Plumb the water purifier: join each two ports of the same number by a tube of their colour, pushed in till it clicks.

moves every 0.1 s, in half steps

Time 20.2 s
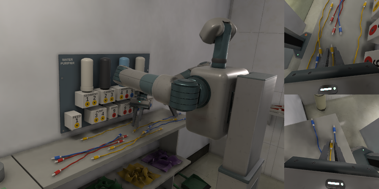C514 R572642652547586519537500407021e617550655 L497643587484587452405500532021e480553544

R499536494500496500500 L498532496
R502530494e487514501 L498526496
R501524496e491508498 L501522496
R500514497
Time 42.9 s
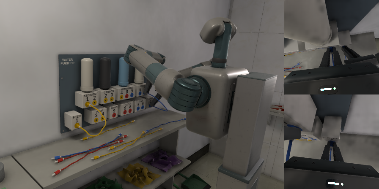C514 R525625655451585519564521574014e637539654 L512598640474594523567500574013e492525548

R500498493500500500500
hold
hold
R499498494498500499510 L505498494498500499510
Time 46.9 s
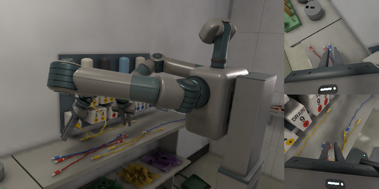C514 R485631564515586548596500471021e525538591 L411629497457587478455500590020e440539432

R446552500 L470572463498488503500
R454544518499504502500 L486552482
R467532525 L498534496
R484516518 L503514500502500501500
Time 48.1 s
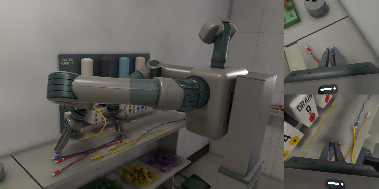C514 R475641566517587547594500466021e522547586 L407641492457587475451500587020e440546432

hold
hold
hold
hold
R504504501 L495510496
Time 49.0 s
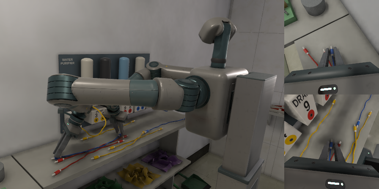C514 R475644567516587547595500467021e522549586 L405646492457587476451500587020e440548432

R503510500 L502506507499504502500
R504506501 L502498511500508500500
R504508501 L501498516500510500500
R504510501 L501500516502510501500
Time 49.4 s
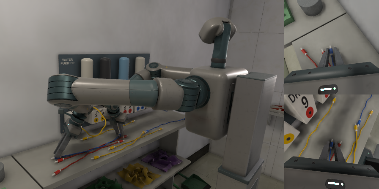C514 R475646567516587547595500467021e522550586 L405646493456587477455501589020e439549433

R503512500 L503506512
R503514500 L507510508500504500500
R503514500 L508512506
hold
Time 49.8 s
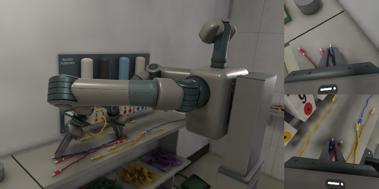C514 R475649567516586547595500467020e522552585 L406649495455587479458501591020e439549435

L504502501
hold
hold
R503500500500500500479 L503500500500500500480
hold
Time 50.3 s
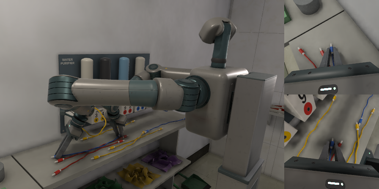C514 R475649566516586548595500467014e522553585 L406649495455587479458500591014e439550435

hold
hold
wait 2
R504478498 L504476498
R508454496 L508452496e504476488
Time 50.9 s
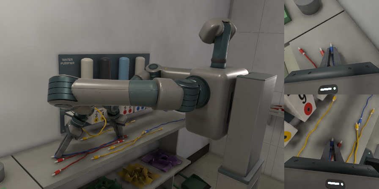C514 R475647566516586548595500468013e522552585 L406647495455587479458500591013e439550435

R521422485 L519420484e509462467
R536408472 L537406470
R561424448 L561422448
R582452429 L584452430
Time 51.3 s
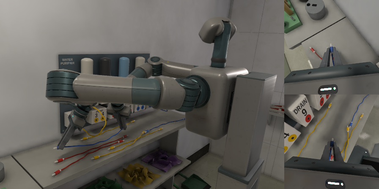C514 R482633560516587547595501468013e523542587 L413633489455587479458500591013e442543426

R597474425500498500500 L598470428500502500500
R598476438500494500500 L603468444500504500500
R585470478500488503500e512462514 L594448490500512500500e510484483
R566464519502484504500 L583432536500516500500e493464530
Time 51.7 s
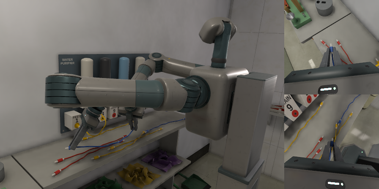C514 R498629551512586549596503473013e524536587 L430626482453587482463499593013e446544414

R548458550501480506500 L570418574500520500500
R538456563501478506500 L561416589500522500500
R533454566501478508500 L557418594500524500500
R532454568501476508500 L559422595500524500500e484438593
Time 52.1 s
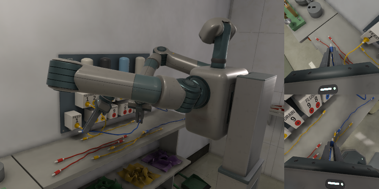C514 R504621562501587550599507486013e531527598 L440612498451587489476499597013e443534427

R532450571501476508500 L562428598503524500500e491438600
R533448574501476508500 L563434603503526500500e496440604
R532446578501476508500 L564442609503526500500e500446609
R532446581501474508500 L564448612503526500500e504450610
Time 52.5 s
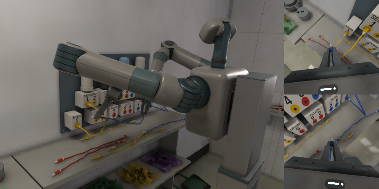C514 R509613574490586550599512500013e543518611 L449602514450587497489497599013e441523445

R532446581501474508500 L564454612503526500500e510454612
R532448581500474510500 L566458613503526500500e514460609
R532448578500476510500 L568464614503526500500e518466610
R532452578498474509500 L569472615503526500500e523472611
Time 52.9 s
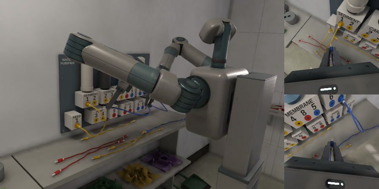C514 R515603590475585546597518518013e562511626 L462594537451587507507496600013e444515466

R531452580498474509500 L570478618504528501500e526480611
R529456579498474509500 L570480618504528501500e528486607
R528458577498476509500 L570486618503526500500e532492608
R527464575498476509500 L570490618503526500500e534496602
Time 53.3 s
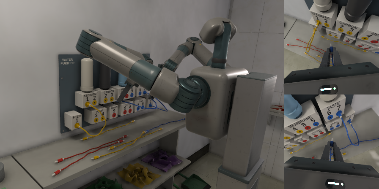C514 R519597603465584541592523531013e587509639 L472591555452586515521495598013e449511486

R528470570498474509500 L570496618504526498500e537502599
R526476566496474509500 L570500618504526498500
R524480565496474509500 L569504615504526498500
R523484564496476509500 L569506615503526500500
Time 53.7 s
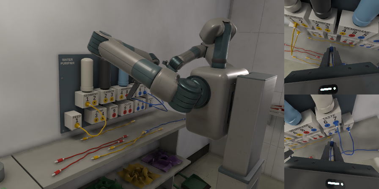C514 R524592617454583531584529546013e615514648 L486591579456587524538493592013e456511504

R522490561497476508500 L569508615504526501500
R521496555497476508500 L569510615506526499500
R521508550497474508500e609550503 L568512614504526498500e548524580
R520516544496474509500 L568514614504526498500e550526577
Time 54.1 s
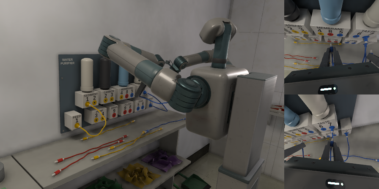C514 R528592627446581522574534558013e637523650 L498594601461587532552492585013e464515519

R518522543494476508500 L566516613504526498500e553528576
R515530541495476506500 L566516610504526498500
R500554534495480506500 L557514601504522498500
R481580523496482505500 L543512586503518500500
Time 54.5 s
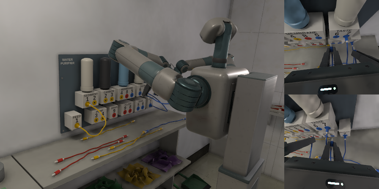C514 R529598634440579512565539565013e650532650 L508596619467587537563491578013e474520533

R460600508 L520506557503512500500
R448604494 L503502530
R448594487e421534519 L493498510
R453578486 L492498501
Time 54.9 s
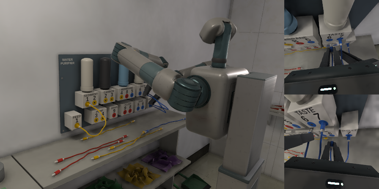C514 R520618635439579508561540568013e641539653 L510598627469586540567490574013e477522536

R467558491 L494496501
R478540493 L499496502
R489522495 L500498500
hold
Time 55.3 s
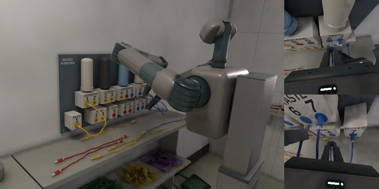C514 R517625634439579508561540568013e634543654 L510597628469586540567490574013e477523537

hold
hold
hold
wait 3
L498498493
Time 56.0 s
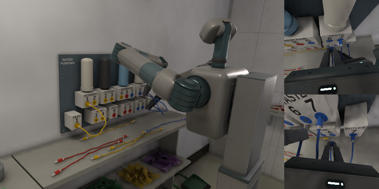C514 R517625634439579508561541568013e633544654 L510598627469586540566490574013e477523536

hold
hold
L501498496
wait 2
R493498500505498506500 L496498502505498504500
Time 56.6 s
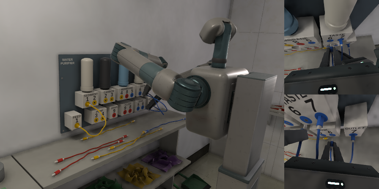C514 R517625634439579508561541568013e633544654 L509598627469586540566490574013e477523536

R486498505509498512500 L491498506508498509500
R484500508 L487498508
R486500509505500506500 L487498508
R486498509 L486498509502500501500
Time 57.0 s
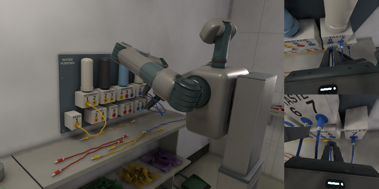C514 R514625635435575510559541570013e634546654 L508598629465584542566490574013e477523536

R486498509 L483498510502500501500
R485498511 L482498511
R485498511 L481498513503498502500
R486498512 L483498513503498502500
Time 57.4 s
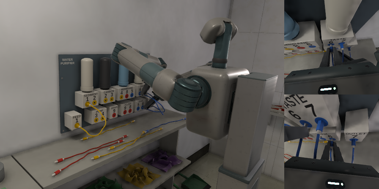C514 R512625637435575510558541570013e632546655 L506598630465584542566490574013e477523537

R487498511503502502500
hold
hold
hold
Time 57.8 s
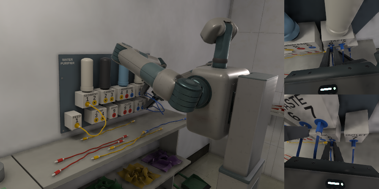C514 R512625637435575511558540570013e631546655 L505598630465584542566490575013e477524537

R485498514 L479498512
R477498521503500502500 L469498519505500504500
R471498529506502502500e479492502 L458500526506498505500
R466498532e479496502 L453500530508498509500
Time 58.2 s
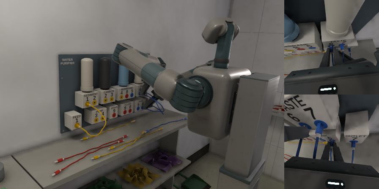C514 R511625638435575510558540571013e630545655 L505598631465584542566490574013e477524537

R465500534506504505500 L449500532
R468500534 L449500532508496509500
hold
R471498529 L458502526
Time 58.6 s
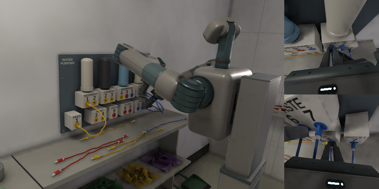C514 R511625639436576511559540570013e628545655 L504598632465584542566490574013e477525537

R481498519 L473500517506498505500
R492498507502502504500 L488500506503500502500
R501498498500502503500 L500500497503500500500
R506498492499500502500 L508500493501500498500
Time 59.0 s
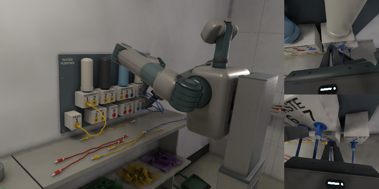C514 R511625639435576511559540570013e629545655 L504598632465584542566490574013e477524537

R504498491 L508498493
L506498492
hold
R503498492500500500500
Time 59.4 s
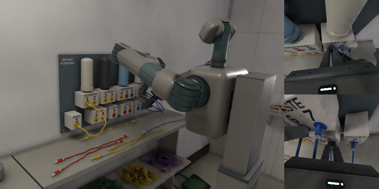C514 R511625639435575511559541570013e631546655 L504598632465583543566490574013e476523536

hold
hold
R503498492500500500510 L508500493498500499510
R505494494500500500507 L508496493498500499507
